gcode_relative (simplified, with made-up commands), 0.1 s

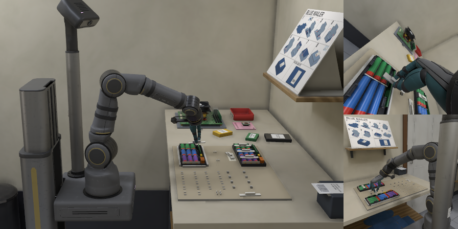R 433 189 70, 12 7 -99, 26 96 9, 3, tips 12 30 105, 20 45 106, 5 46 105. Base. Camera 264 -1561 668, 3 96 -27, 100 -3 1

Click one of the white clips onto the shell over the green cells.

G91 G1 X-6.6 Y6.0 Z-4.5 A0.0 B-0.4 C2.8 S0.0
